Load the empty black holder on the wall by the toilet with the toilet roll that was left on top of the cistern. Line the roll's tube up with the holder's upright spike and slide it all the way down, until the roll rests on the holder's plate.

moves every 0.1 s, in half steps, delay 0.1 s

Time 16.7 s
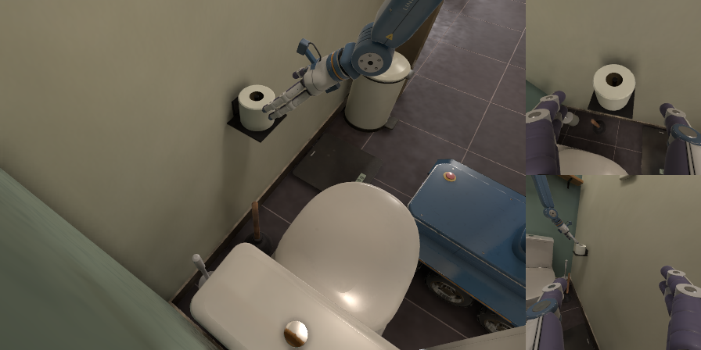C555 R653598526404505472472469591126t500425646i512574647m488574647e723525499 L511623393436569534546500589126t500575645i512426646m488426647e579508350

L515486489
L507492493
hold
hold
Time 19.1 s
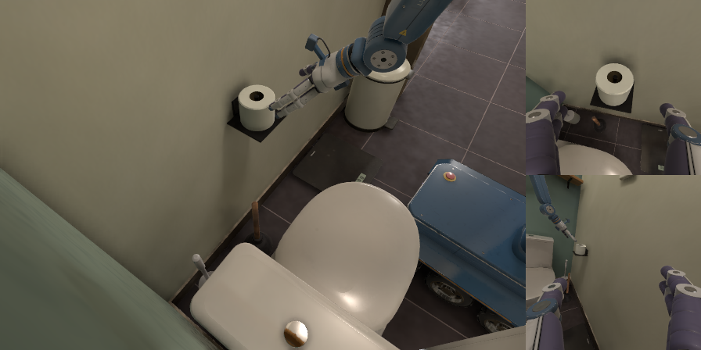C555 R653598526404505472472469591126t500425646i512574647m488574647e723525499 L514620391436569534546500589126t500575645i512426646m488426647e579505346

done
